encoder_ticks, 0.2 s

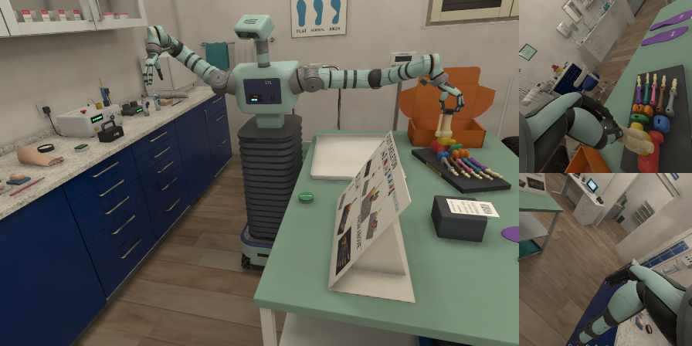R joints 49 130 -19 110 142 -79 42, 392 -400 396, 0 0 -100, 100 0 0, 81, tips 13 -10 103, 18 89 104, 3 90 105. L joints -28 81 56 71 84 -92 61, 253 808 215, 1 1 -100, -35 -94 -1, 18, tips 20 -25 104, 19 -54 104, 2 -56 105. Torso joints 241. Base. Camera 1639 436 600, -86 -27 -44, -27 96 -8
2603,3522,1833,3300,3668,1154,2526,81,13,-10,103,18,89,104,3,90,105,1732,2965,2685,2852,3009,997,2739,18,20,-25,104,19,-54,104,2,-56,105,241,0,0,2048

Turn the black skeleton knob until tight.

2605,3523,1831,3301,3668,1154,2526,81,13,-10,103,18,89,104,3,90,105,1746,2949,2706,2840,3033,1014,2620,1,12,-56,89,17,-36,97,4,-44,100,241,0,0,2048
